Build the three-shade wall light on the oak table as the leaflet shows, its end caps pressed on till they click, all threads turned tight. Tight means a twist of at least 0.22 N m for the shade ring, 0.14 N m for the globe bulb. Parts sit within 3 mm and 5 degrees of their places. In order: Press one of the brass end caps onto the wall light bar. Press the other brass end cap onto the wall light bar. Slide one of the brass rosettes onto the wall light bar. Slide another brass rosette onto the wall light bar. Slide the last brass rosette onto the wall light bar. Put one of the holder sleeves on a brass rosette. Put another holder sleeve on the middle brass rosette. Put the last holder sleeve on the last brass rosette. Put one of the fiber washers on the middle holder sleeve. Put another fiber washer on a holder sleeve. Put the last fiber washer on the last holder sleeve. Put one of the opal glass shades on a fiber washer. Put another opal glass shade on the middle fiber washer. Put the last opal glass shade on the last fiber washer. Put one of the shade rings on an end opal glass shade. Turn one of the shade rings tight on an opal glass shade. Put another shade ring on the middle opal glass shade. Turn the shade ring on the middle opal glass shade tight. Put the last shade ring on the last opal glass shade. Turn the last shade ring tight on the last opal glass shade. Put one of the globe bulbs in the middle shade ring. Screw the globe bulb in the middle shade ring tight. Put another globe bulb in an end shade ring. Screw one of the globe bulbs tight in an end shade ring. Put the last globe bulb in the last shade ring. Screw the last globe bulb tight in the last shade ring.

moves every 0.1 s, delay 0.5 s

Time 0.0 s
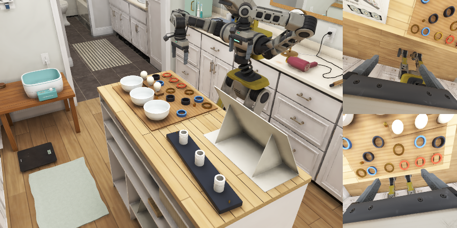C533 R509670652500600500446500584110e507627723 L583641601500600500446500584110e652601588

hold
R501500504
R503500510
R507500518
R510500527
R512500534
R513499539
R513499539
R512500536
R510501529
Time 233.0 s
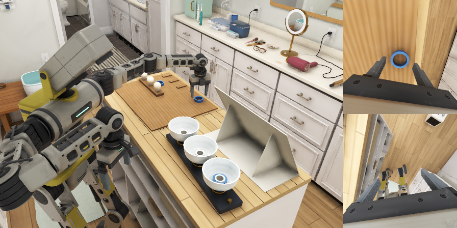C533 R455670419500600500460500408110e405630370 L537712618500600500597500525072e468650597

hold
hold
hold
hold
hold
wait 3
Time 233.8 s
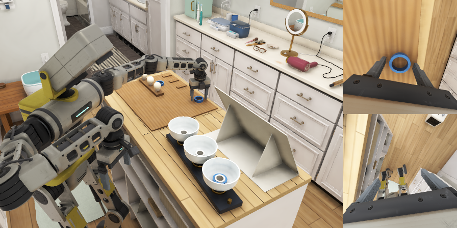C533 R455670419500600500460500408110e405630370 L537716618500600500597500525072e469652597

hold
L498489498
L495479494500498500500
L485476483500494500500
L476478472500490500500
L472480464500487500500
L471482460499486501500
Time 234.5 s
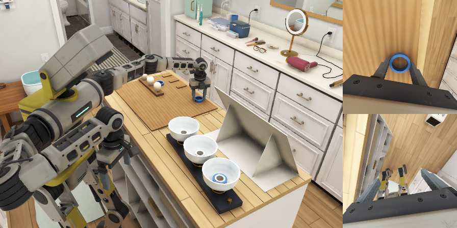C533 R455670419500600500460500408110e405630370 L537716618500600500597500525053e469652597

L471483457499486501500
L472484456499485501500
L475484455499484501500
L478484454499484501500
L480485453499484501500
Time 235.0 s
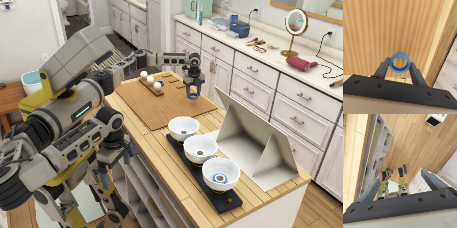C533 R455670419500600500460500408110e405630370 L527704604501600501591499541053e456649605

L481485452500483501500
L485484450500483500500
L488484449499483500500
L491484449499483501500
L494485449499483501500
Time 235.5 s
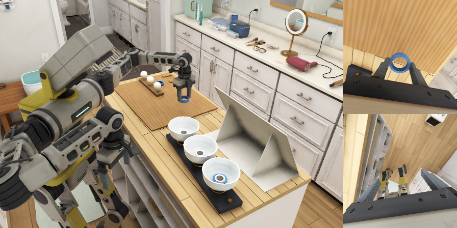C533 R455670419500600500460500408110e405630370 L513695581501600500576499565053e447648609

L498488448500483500500
L501492448500482500500e537495474
L504496448500482500500e538493469
L508499447499482500500e537494466
L511500448499483500500e535496463
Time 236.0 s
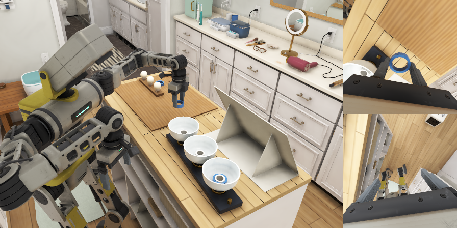C533 R455670419500600500460500408110e405629370 L506686554501600500552499585053e456648605

L513500449499483500500e533496459
L516500449500483500500e530494456
L519500450500484500500
L522500452500484499500
L524500453499484499500
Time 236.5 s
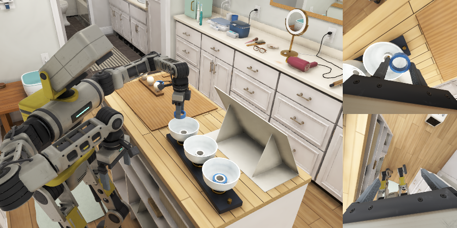C533 R455670419500600500460500408110e405630370 L508683525500600501521499598053e476646590

L525501455499485499500
L525504458500487499500
L520513469500490499500
L513523481499494500500
L507524492499497500500
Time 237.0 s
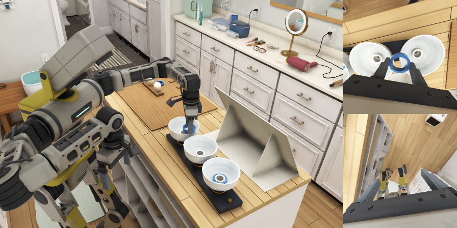C533 R455670419500600500460500408110e405630370 L518683498500600501490499600053e492643566

L503520499
L501511501
hold
L500500500
hold
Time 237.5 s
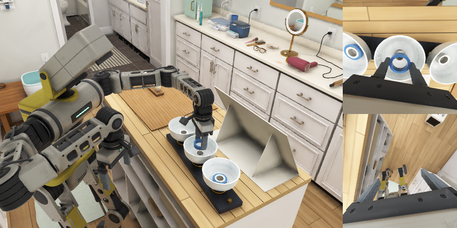C533 R455670419500600500460500408110e405630370 L528690481500600500472500596053e497644545

hold
L499505500
L498510501
L499512501
L500511500
L500511500
L500510500
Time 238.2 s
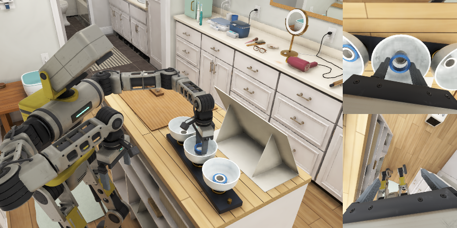C533 R455670419500600500460500408110e405630370 L528694481500600500472500596053e497646545

hold
L500502500
hold
hold
L500502500500522500500
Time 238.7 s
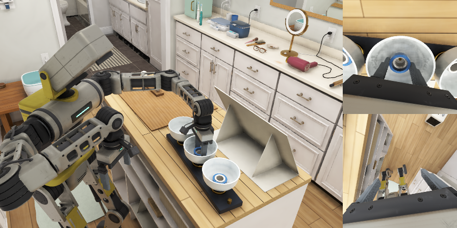C533 R455670419500600500460500408110e405630370 L528700481500600500472500596053e497649546

L500502500500545500500
L500502500500553500500
L500502500500554500500
L500502500500554500500
L500502500500554500500
L500502500500554500500
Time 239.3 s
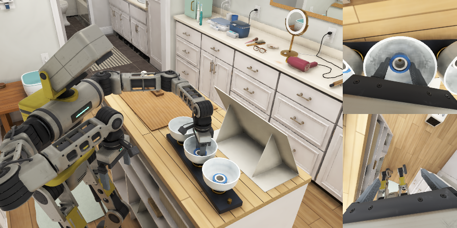C533 R455670419500600500460500408110e405630370 L528701481500600500493500600053e497650546

L500502500500554500500
L500502500500554500500
L500502500500554500500
L500502500500554500500
L500502500500554500500
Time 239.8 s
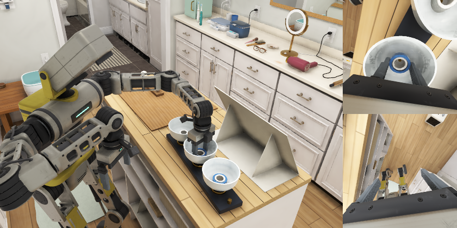C533 R455670419500600500460500408110e405630370 L528701481500600500580500560053e497650546

L500501500500554500500
L500501500500554500500
L500501500500554500500e500498501
L500501500500554500500
L500501500500554500500
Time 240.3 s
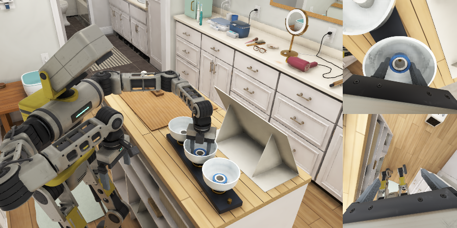C533 R455670419500600500460500408110e405630370 L528701481500600500594500465053e497650546

L500501500500553500500
L500501500500553500500
L500501500500553500500
L500501500500553500500
L500501500500550500500
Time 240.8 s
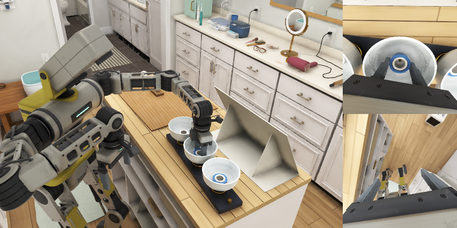C533 R455670419500600500460500408110e405630370 L528701481500600500519500402053e497649546

L500501500500532500500
hold
hold
hold
L500500500500498500510
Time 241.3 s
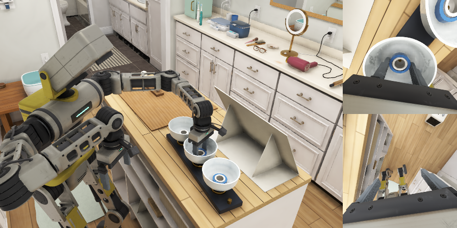C533 R455670419500600500460500408110e405630370 L528701481500600500429500430053e497650546

L500500500500493500508
L500500500500474500500
L500500500500455500500
L501500500500447500500e500498501
L501500500500445500500
L500500500500445500500
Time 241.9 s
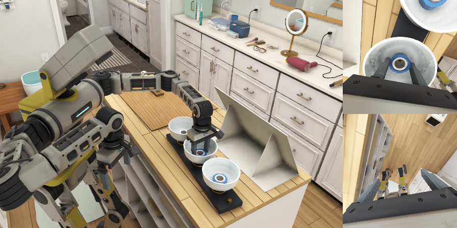C533 R455670419500600500460500408110e405630370 L528701481500600500417500444058e497650546

L500500499500445500500
L500500500500445500500
L500500500500445500500
L500500500500445500500
L500500500500445500500
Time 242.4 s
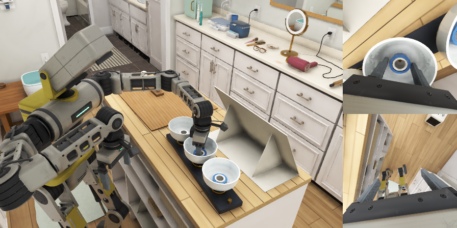C533 R455670419500600500460500408110e405630370 L528701481500600500480500402061e497649546

L500500500500445500500
L500500500500445500500e500497501
L500500500500445500500
L500500500500445500500
L500500500500445500500
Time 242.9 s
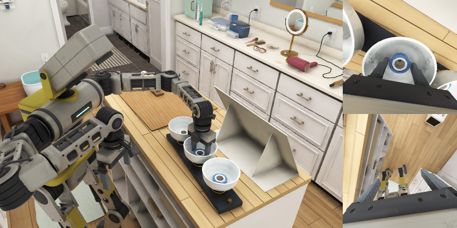C533 R455670419500600500460500408110e405630370 L528701481500600500574500433061e497650546

L500500500500445499500
L500500500500445499500
L500500500500445500500
L500500500500445500500
L500500500500445500500
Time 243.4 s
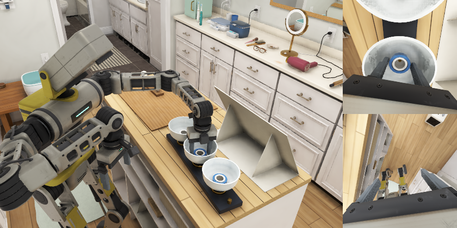C533 R455670419500600500460500408110e405629370 L528701481500600500596500529061e497649546

L500500500500445500500
L500500500500445500500
L500500500500445500500e501497499
L500500500500445500500
L500499500500445500500
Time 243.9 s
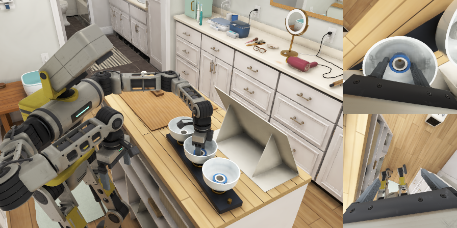C533 R455670419500600500460500408110e405629370 L528701481501600500523500597061e497650546

L500499500500445500500
L500500500500445500500
L499501500500449500481
L499500500500466500500
L500500500500489500500
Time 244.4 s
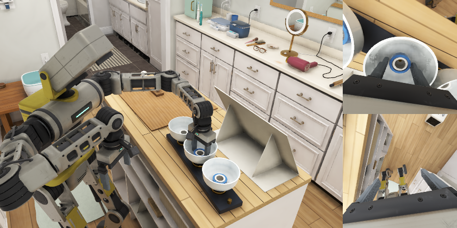C533 R455670419500600500460500408110e405630370 L528701481500600501428500570061e497650546

L500500500500519500500
L500500500500543500500
L500500500500554500500
L500500500500556500500
L500500500500556500500
